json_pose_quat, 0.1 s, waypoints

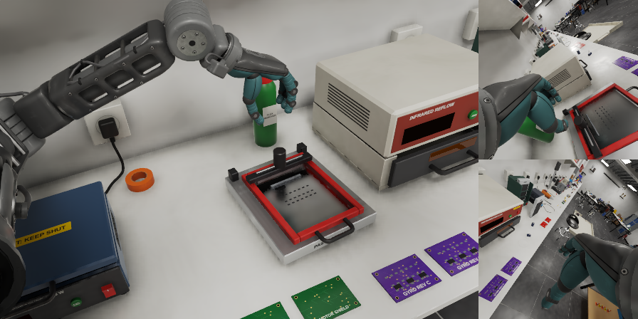R 586 64 1292, 0 0 -100, 100 0 0, 96, tips 15 -12 123, 21 106 124, 4 106 125, -13 107 122. L 470 478 1137, 13 1 -99, -99 -6 -13, 44, tips 15 -19 124, 21 -77 125, 4 -79 125, -12 -78 122. Camera 205 -77 1505, 26 75 -61, 92 -38 -8
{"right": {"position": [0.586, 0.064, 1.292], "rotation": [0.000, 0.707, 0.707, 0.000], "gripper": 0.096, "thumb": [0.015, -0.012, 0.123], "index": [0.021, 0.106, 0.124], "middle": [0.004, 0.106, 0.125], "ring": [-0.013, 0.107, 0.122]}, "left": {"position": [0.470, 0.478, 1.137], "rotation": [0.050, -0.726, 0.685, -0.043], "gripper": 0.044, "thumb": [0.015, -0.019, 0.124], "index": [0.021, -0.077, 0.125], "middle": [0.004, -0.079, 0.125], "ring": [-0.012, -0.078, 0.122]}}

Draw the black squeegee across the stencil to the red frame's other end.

{"left": {"position": [0.481, 0.474, 1.111], "rotation": [0.057, -0.729, 0.680, -0.050], "gripper": 0.046, "thumb": [0.015, -0.016, 0.124], "index": [0.021, -0.077, 0.126], "middle": [0.004, -0.078, 0.125]}}
